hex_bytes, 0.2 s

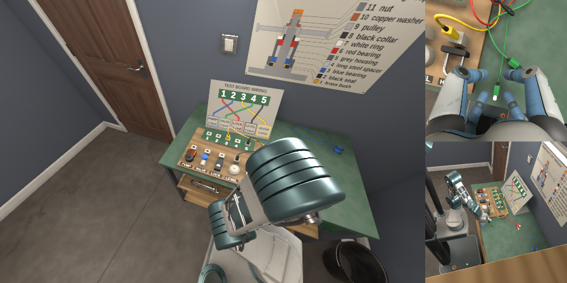R 283 658 251, 4 93 37, 63 27 -73, 52, tips 0 -35 158, 34 0 157, 0 36 157, -36 0 157. Base. Head 20 52. Camera 706, 0 79 61, 100 0 0

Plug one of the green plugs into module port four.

883771730800800800AF98008008008008008008007EF7FF8118007FD800800800800800
